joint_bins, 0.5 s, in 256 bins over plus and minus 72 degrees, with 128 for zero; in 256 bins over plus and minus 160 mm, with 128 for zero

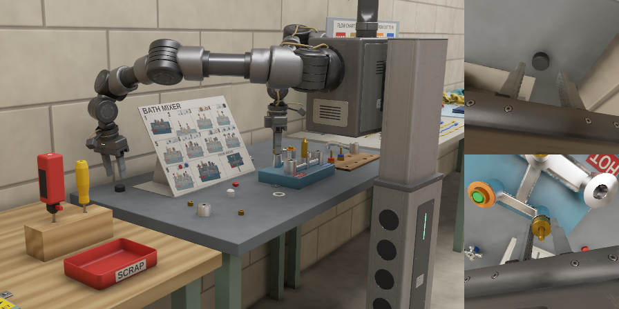R joints 103 -12 -104 114 -70 5 166, 338 53 922, 0 0 -100, -75 66 0, 28. L joints 98 46 -128 53 -62 34 21, 585 536 880, 2 -19 -98, 99 15 0, 50. Torso joints 728. Base. Camera -792 1430 1304, 68 -70 -22, -71 -70 1

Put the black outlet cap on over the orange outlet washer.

128 128 128 128 128 128 128 87 128 128 128 127 128 128 128 116 128 128 128 128
